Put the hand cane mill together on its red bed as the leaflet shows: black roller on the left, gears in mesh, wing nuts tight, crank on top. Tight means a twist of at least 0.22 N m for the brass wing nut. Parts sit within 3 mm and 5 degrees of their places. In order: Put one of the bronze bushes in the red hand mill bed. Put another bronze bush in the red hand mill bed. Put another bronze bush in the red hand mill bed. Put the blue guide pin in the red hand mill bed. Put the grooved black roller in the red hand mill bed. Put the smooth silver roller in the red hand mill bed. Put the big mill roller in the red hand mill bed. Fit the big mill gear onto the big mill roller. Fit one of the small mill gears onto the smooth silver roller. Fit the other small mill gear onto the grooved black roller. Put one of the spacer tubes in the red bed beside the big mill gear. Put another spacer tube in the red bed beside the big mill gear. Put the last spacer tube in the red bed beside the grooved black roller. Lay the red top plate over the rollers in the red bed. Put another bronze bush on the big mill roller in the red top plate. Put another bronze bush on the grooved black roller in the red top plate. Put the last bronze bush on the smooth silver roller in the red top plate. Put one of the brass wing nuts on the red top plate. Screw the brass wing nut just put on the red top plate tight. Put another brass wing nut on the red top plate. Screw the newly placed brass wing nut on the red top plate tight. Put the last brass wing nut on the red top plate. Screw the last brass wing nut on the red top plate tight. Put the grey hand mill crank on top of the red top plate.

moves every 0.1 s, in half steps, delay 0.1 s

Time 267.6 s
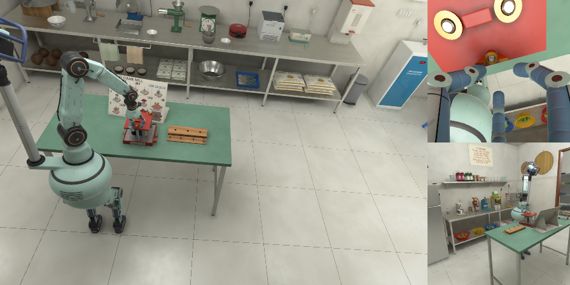C547 R408815568506600495568493427043t500473646i526515647m473515646e357690536

R555502506500508500500
R554500470501508498500t500498500
R524500448501508498500
R487500440500508500500
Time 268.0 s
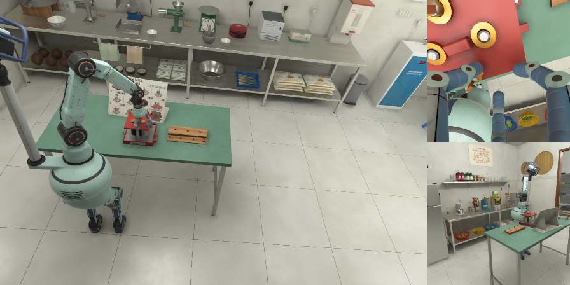C547 R418816570505600494564493423047t500466647i526515647m473515646e363693540

R457500461500508500500t500504499
R442500492500508500500t500504499
R454500526500506500500t500502500
R480502547500508500500
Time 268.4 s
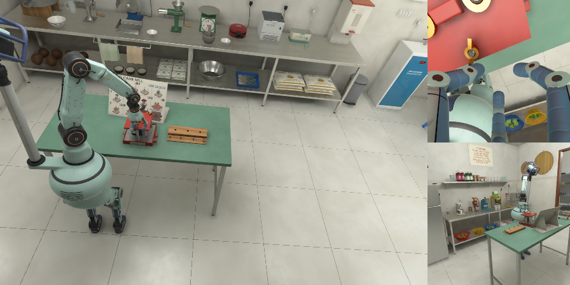C547 R411816562505600495558493419044t500471646i526515647m473515646e358690535

R496502542499516502500t500497501
R502502521499526502500
R502500507500534500500t500495501
R502500504500536500500t500495501
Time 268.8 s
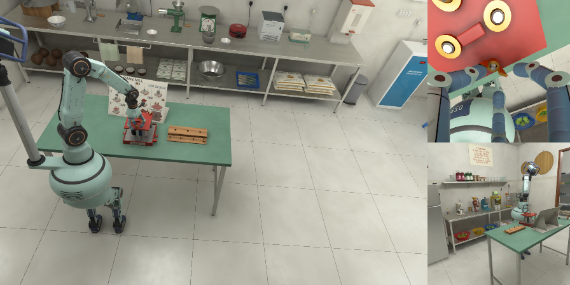C547 R408816569504600493548492413043t500472646i526515647m473515646e358691538

R504502505500536500500t500495501
R505502504500536500500
R506500502500536500500
R506500502501536498500t500497501
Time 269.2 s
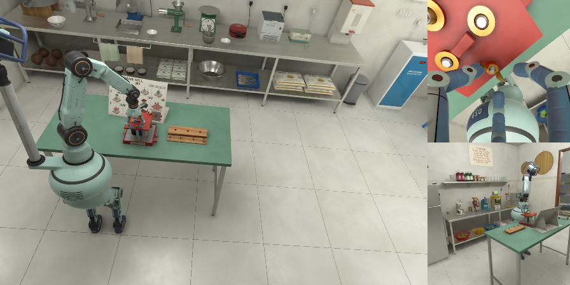C547 R408816570501600492523492403045t500469646i526515647m473515646e359692539

R504500501501536498500
R506500499500536500500
R508500499500536500500t500498501
R510500497500536500500
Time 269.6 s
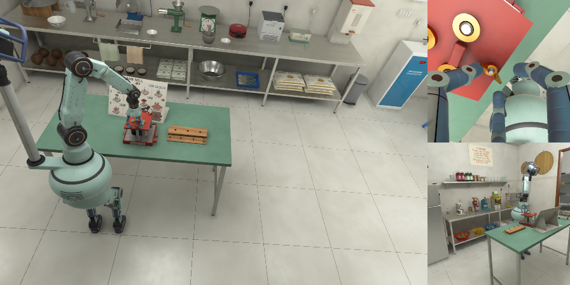C547 R408816570499600492496492400046t500468647i526515647m473515646e360692539

R508500496501538498500t500499501
R509500494501538498500
R510500493500538500500t500501500
R510502493500538500500
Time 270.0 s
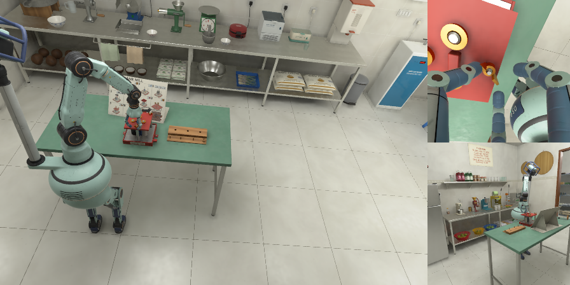C547 R408816570497600493470493405047t500466648i526515647m473515646e360692539

R512502491498528499500t500503499
Rt500503499
Rt500504499
Rt500505498
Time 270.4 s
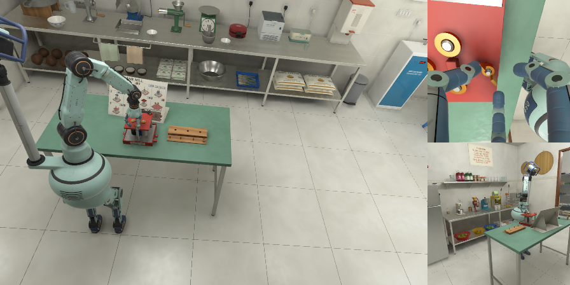C547 R407816570496600493455492411048t500466648i526515647m473515646e361692539

Rt500506498
R501500498501498498500
R487496508501486498500t500507498
R484496508498488499500t500506499
R489498504498496499500t500502500
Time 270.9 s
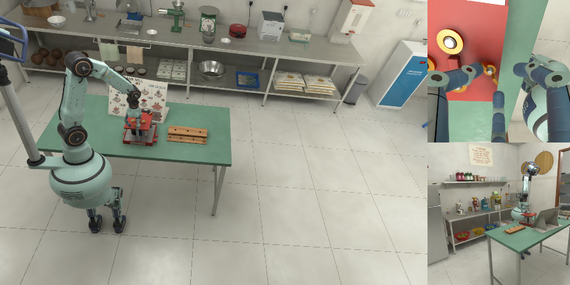C547 R406816570496600494460493409045t500470646i526515647m473515646e359692539

Rt500498501
Rt500497501
hold
R499488502500496500500
